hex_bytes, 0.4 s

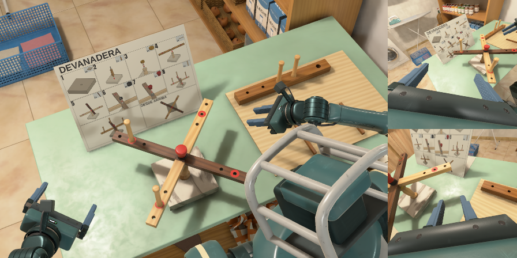R 139 1131 804, -70 62 36, 46 0 89, 38. L -322 955 460, 10 48 87, 88 36 -31, 110. Base. Camera 1291, -3 83 56, 100 4 0

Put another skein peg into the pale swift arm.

6D7CBB80462F806960A80800800800800800800000800800800
